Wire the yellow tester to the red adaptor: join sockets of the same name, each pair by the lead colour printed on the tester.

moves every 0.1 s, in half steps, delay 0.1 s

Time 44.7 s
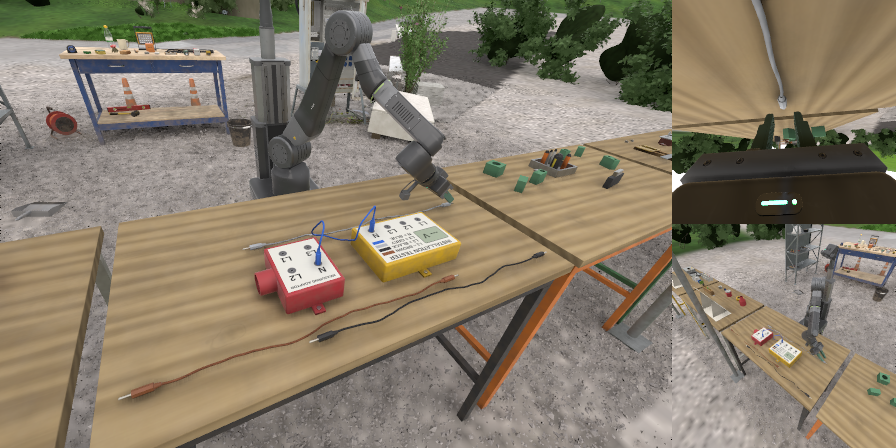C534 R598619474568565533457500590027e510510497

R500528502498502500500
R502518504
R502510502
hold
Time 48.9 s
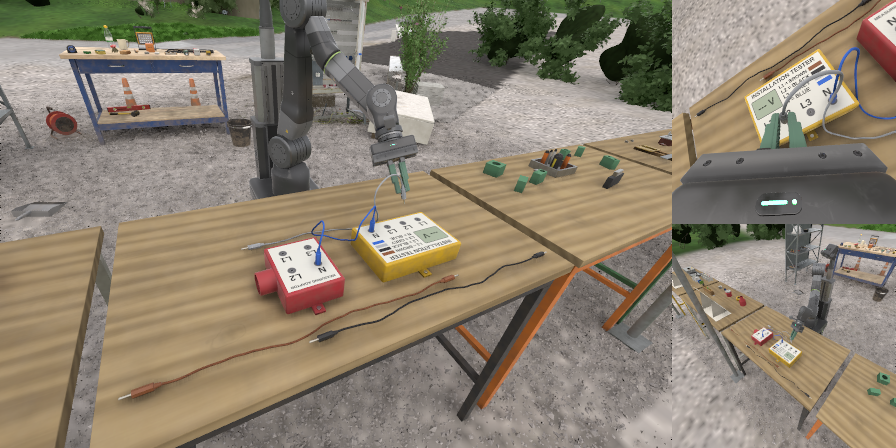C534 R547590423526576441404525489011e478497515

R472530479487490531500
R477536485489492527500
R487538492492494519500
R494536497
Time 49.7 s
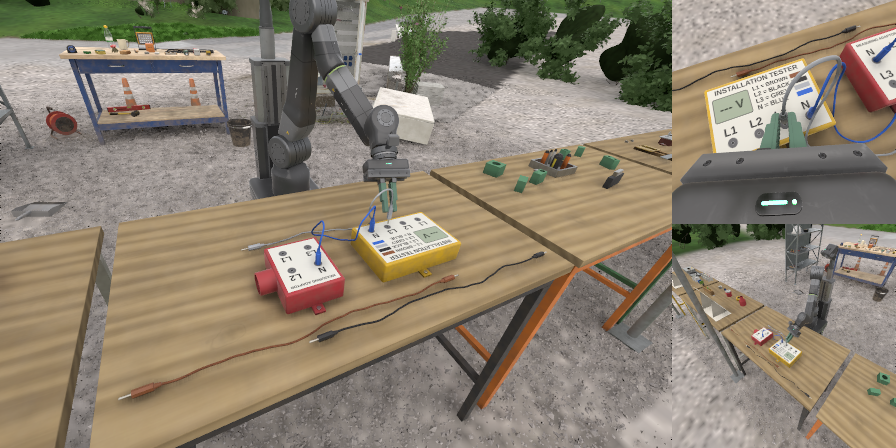C534 R540601418513575435402500480011e485499508

R502506504
R501512506
R501516506
R502516504
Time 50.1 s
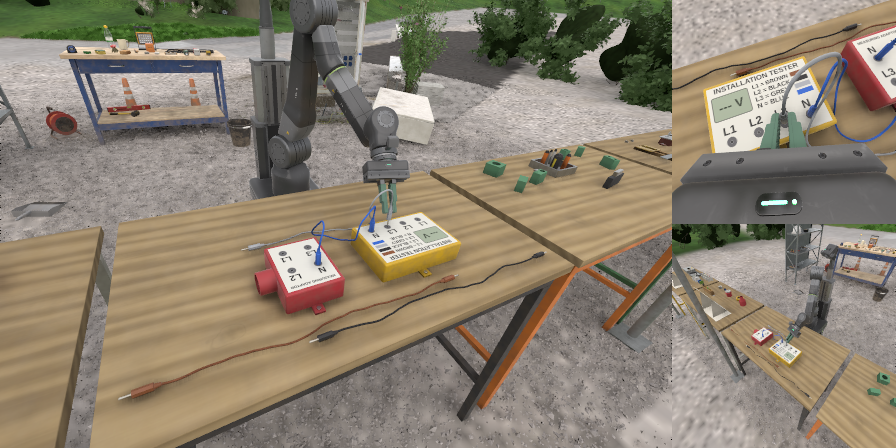C534 R540602418513575435402500480011e486499508

R502514502
R502510502
R502508504
hold
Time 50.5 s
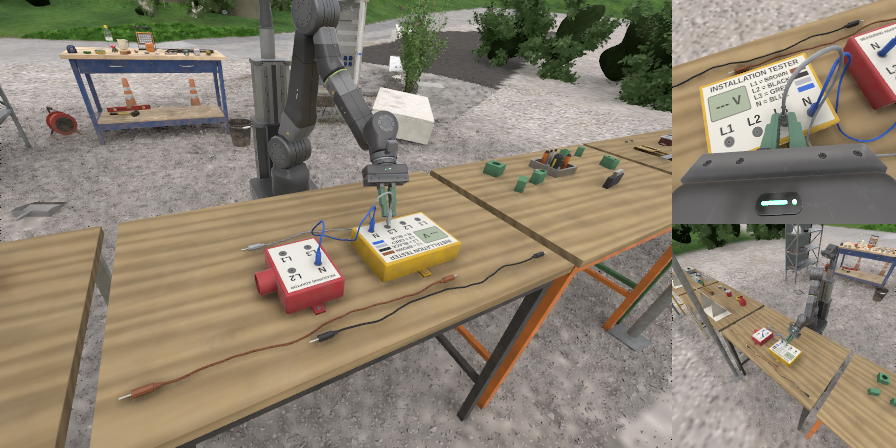C534 R540604418513575435402500480011e487499506

hold
R502510504
R502518504
R502522504
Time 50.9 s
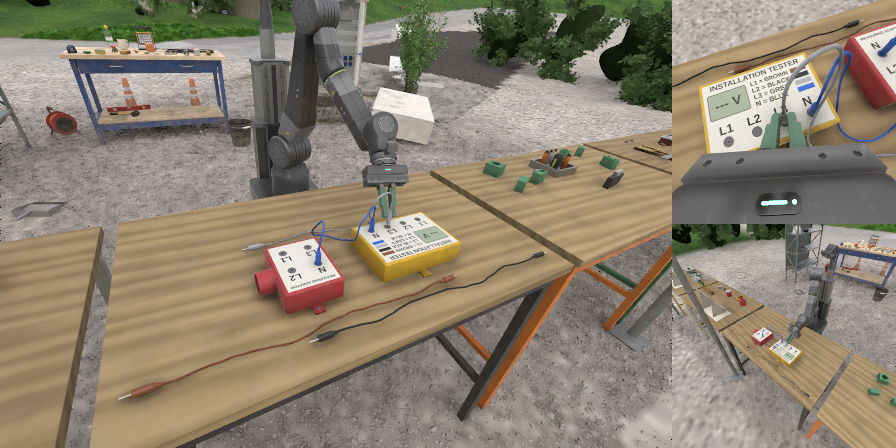C534 R540605418513575435402500480011e487500506

R500524504
R500524502
R502530502
R502530504
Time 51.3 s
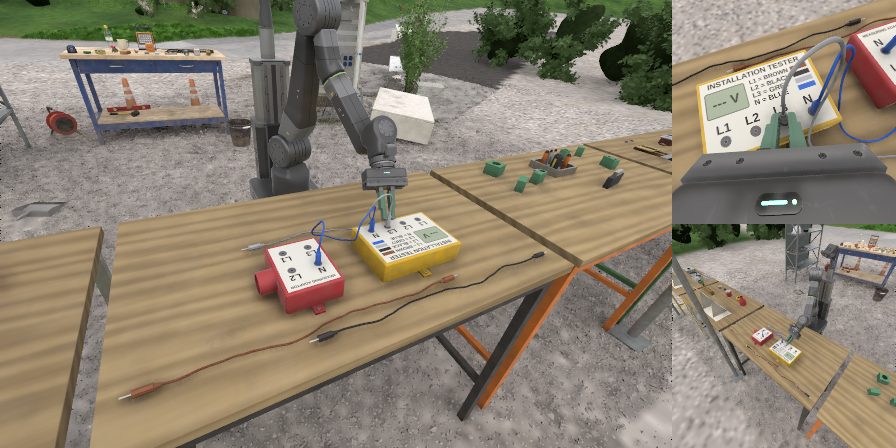C534 R540607418513574434402500480011e488500504

R502520504
R502510504
R502502504
R502500504
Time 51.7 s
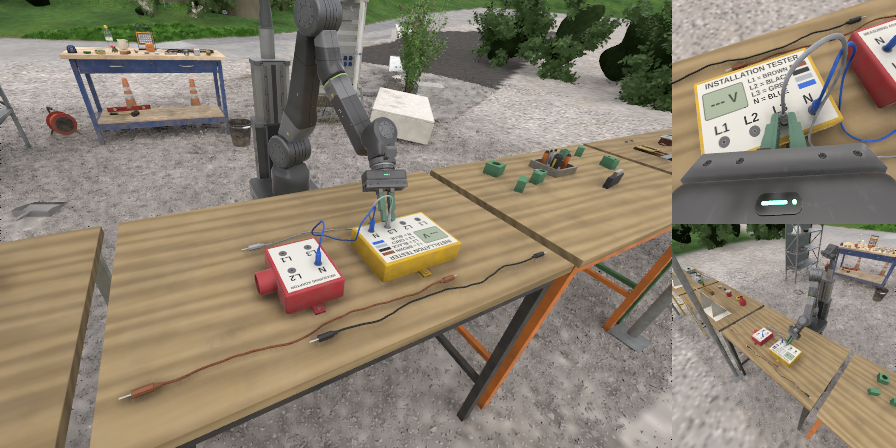C534 R540608418513574434402500481011e489500504

hold
hold
R502500504500500500517
hold
hold
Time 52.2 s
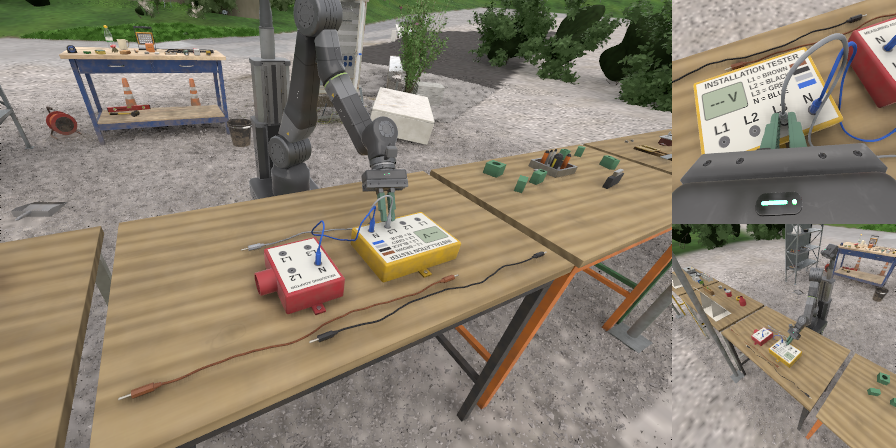C534 R540608418513575435402500481011e489500504

hold
hold
hold
R500498504
R492480515
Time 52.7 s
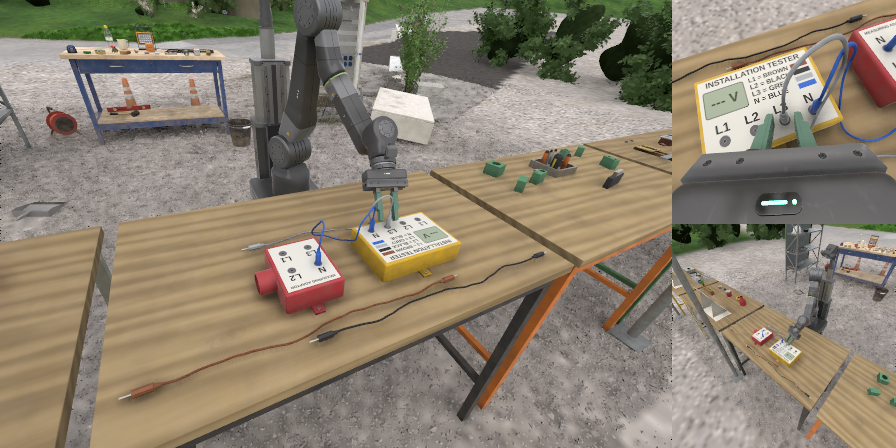C534 R540608418513575435402500480028e489500504

R483462524500498502500
R471454523496492514500
R462454516495488526500
R457460509494486532500
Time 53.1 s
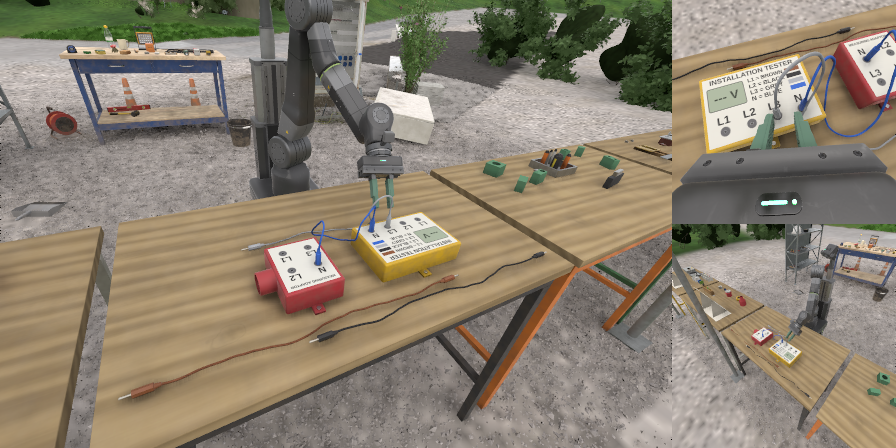C534 R535599422511575434403493476028e482498511

R455468503494484534500
R454474499496484534500
R454476497498484534500
R454478497498484534500
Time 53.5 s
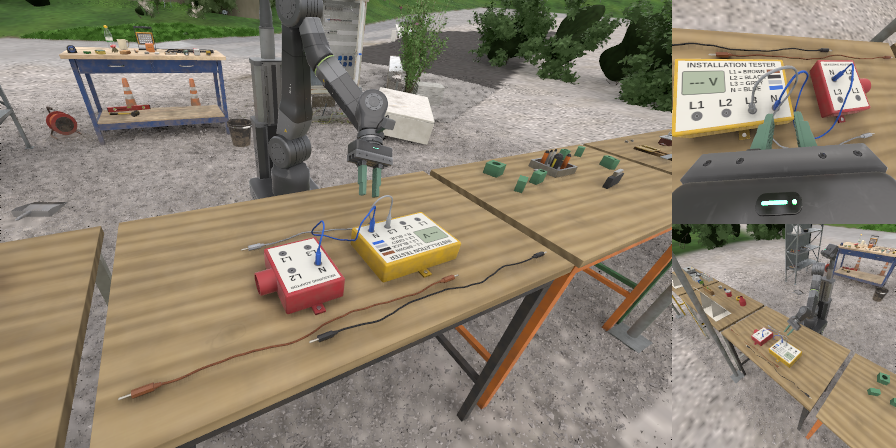C534 R525592422500574433412469465028e475496516

R454482495498484534500
R453484493500484534500
R453486493502484534500
R453488493504484535500
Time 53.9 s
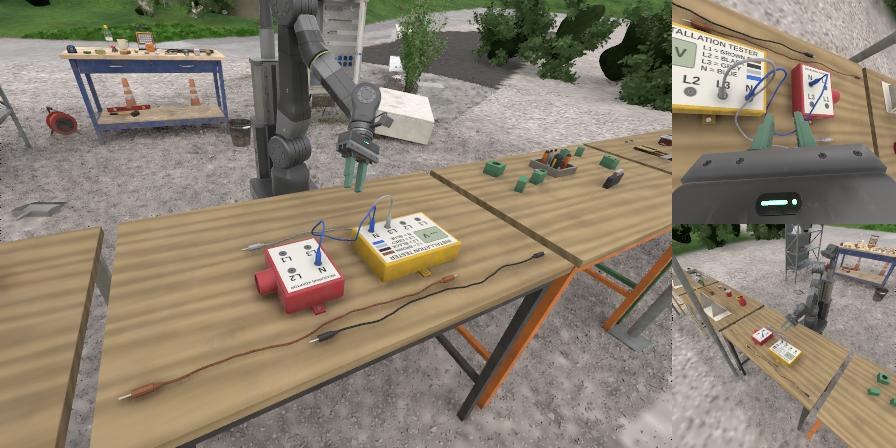C534 R514587420490573432428448455028e471496519

R453490493506486535500
R453492491506486533500
R453494491506486533500
R453496491508486533500
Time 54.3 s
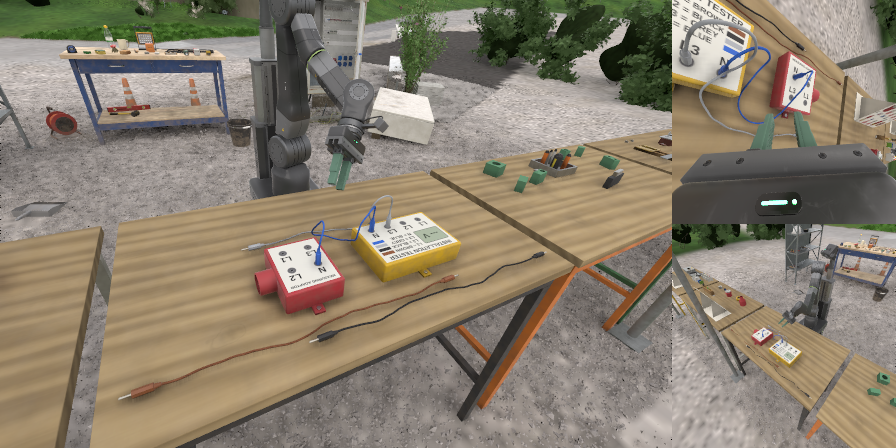C534 R503585418479572434449435445028e470496520

R453498491510484533500
R455498489513484532500
R455500491513486532500
R455502491513486532500
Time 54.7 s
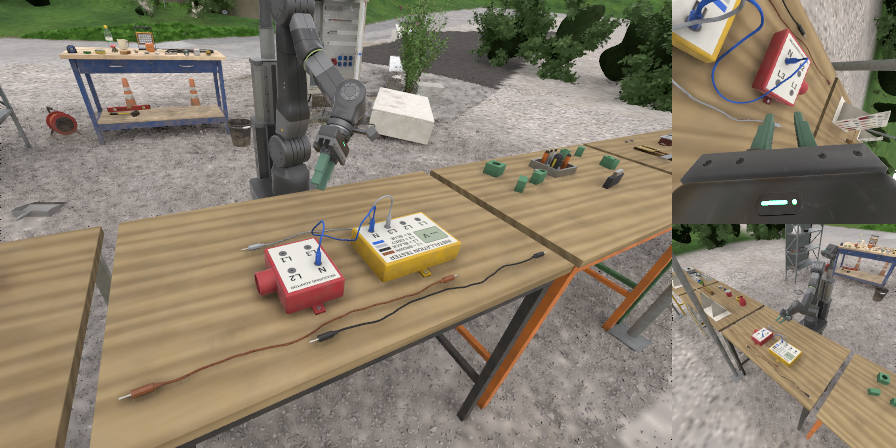C534 R493584415469572437473430434028e469496519

R455504491515486532500
R455506489517486530500
R457508489517486530500
R457512491517486528500
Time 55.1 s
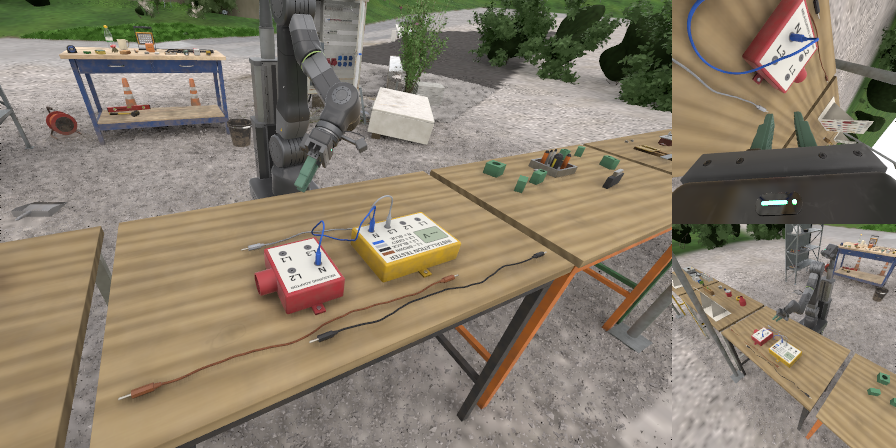C534 R482585412459571442497436424028e471496517

R456514493519486528500
R459516491521488528500
R461518492521488526500
R461522492521486526500
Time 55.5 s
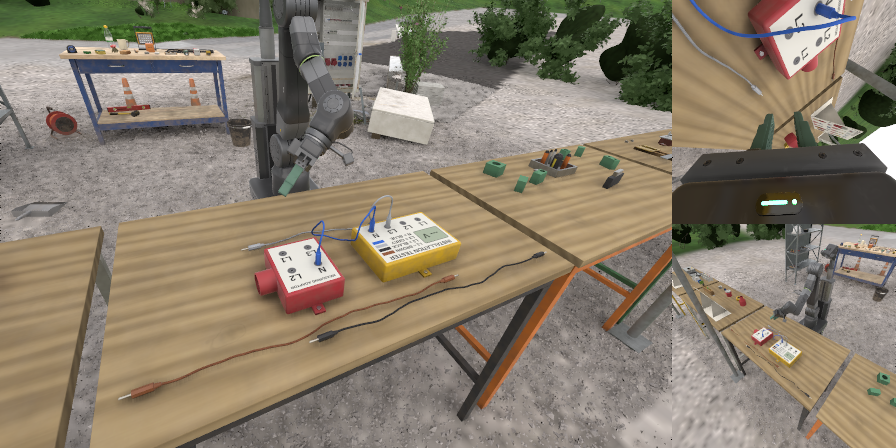C534 R473588409450570448517450415028e473497512

R461524492523486525500
R465530492526488523500
R466534494526488523500
R468542494526486523500
